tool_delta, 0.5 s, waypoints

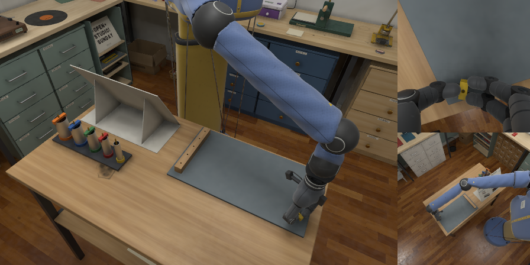R 347 821 466, 0 100 -1, 79 0 61, 9, tips 0 -17 158, 15 15 159, -15 14 159. Base. Camera 853, 2 70 72, 100 -3 0

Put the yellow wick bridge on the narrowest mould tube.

R587454468500500475491t500503499i500497499m500498499 B500500500
